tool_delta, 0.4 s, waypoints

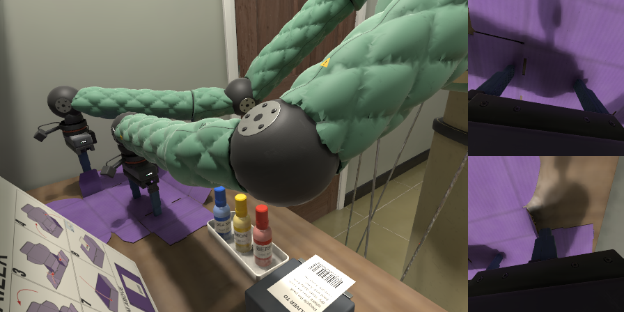R -466 382 787, 0 100 0, -68 -1 74, 0. L -266 436 677, 0 100 0, -67 0 74, 110. Base. Camera 451, -3 42 91, 100 6 0

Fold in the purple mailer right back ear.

R500459514507500500501 L499499509500500501501 B500500500
